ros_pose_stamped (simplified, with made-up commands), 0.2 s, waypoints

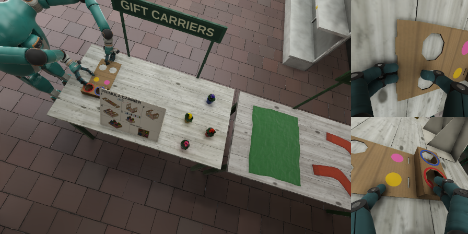R 471 -10 40, 80 -17 -57, 8 -92 37, 101, tips 0 -60 145, 12 59 147, -12 59 147. L 536 206 10, 3 -36 -93, 5 -93 36, 40, tips 0 29 129, 12 -28 130, -12 -28 130. Base. Camera 1196 -585 1240, 0 39 -92, 95 30 12
right_pose: {position: {x: 0.4710, y: -0.0096, z: 0.0398}, orientation: {x: 0.879, y: 0.119, z: 0.435, w: 0.154}}
right_gripper: {position: 0.1014}
right_thumb: {thumb_x: 0.0000, thumb_y: -0.0595, thumb_z: 0.1452}
right_index: {index_x: 0.0115, index_y: 0.0589, index_z: 0.1465}
right_middle: {middle_x: -0.0115, middle_y: 0.0590, middle_z: 0.1466}
left_pose: {position: {x: 0.5360, y: 0.2065, z: 0.0098}, orientation: {x: 0.983, y: 0.027, z: 0.011, w: 0.182}}
left_gripper: {position: 0.0403}
left_thumb: {thumb_x: 0.0000, thumb_y: 0.0292, thumb_z: 0.1293}
left_index: {index_x: 0.0115, index_y: -0.0282, index_z: 0.1304}
left_middle: {middle_x: -0.0115, middle_y: -0.0283, middle_z: 0.1301}
base: {forward: 0.0000, left: 0.0000, turn_left: 0.000}

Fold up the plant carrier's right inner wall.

right_pose: {position: {x: 0.4704, y: -0.0105, z: 0.0285}, orientation: {x: 0.884, y: 0.124, z: 0.425, w: 0.153}}
right_gripper: {position: 0.1070}
right_thumb: {thumb_x: 0.0000, thumb_y: -0.0711, thumb_z: 0.1427}
right_index: {index_x: 0.0115, index_y: 0.0590, index_z: 0.1462}
right_middle: {middle_x: -0.0115, middle_y: 0.0484, middle_z: 0.1484}
left_pose: {position: {x: 0.5357, y: 0.2060, z: 0.0229}, orientation: {x: 0.963, y: 0.024, z: 0.007, w: 0.269}}
left_gripper: {position: 0.0415}
left_index: {index_x: 0.0115, index_y: -0.0286, index_z: 0.1314}
left_middle: {middle_x: -0.0115, middle_y: -0.0282, middle_z: 0.1313}
base: {forward: 0.0008, left: -0.0004, turn_left: 0.000}
